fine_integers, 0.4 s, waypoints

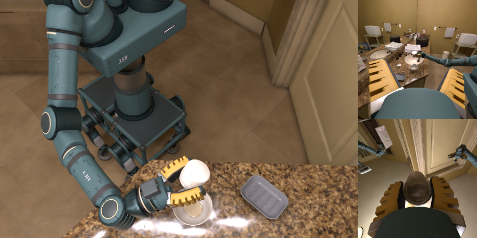R 655 -302 224, 43 82 38, -88 47 0, 49. L 541 194 470, 18 -98 -7, -98 -18 -11, 87. Camera 834 -550 890, -39 42 -82, 72 70 2
65459,-30205,22430,-6325,10576,9540,4937,54137,19379,46991,13559,-12523,13800,8696

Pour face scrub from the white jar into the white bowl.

65298,-29930,31845,-6421,10637,9509,4046,54012,19517,47015,13548,-12517,13811,8702
